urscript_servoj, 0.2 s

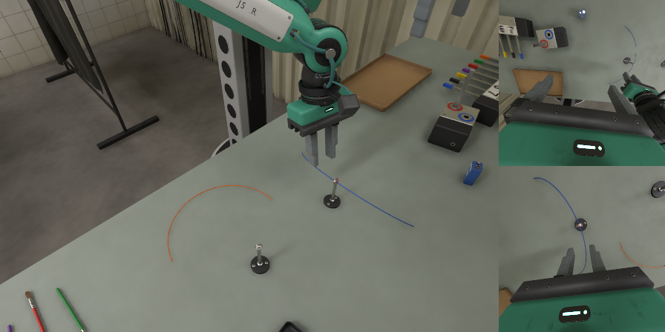R joints -55 133 37 118 87 -53 -107, 542 -284 910, 20 -3 -98, -14 -99 0, 30. L joints 106 8 -87 81 -75 98 -105, 572 -66 1116, 0 0 -100, 0 -100 0, 110. Torso joints 603. Base. Camera 832 -639 1347, -59 38 -72, 59 80 -6
servoj([-0.9615, 2.3292, 0.6543, 2.0649, 1.5238, -0.9312, -1.8608]) # right
rq_move(185) # right
servoj([1.8469, 0.1351, -1.5126, 1.4183, -1.3148, 1.7039, -1.8333]) # left
rq_move(0) # left
set_torso([0.603])
set_base([0.000, 0.000, 0.0000])

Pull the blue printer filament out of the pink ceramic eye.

servoj([-0.9568, 2.3067, 0.6466, 2.0447, 1.5334, -0.9351, -1.9054]) # right
servoj([1.8474, 0.1339, -1.5125, 1.4154, -1.3144, 1.7050, -1.8348]) # left
set_base([-0.004, 0.011, 0.0000])
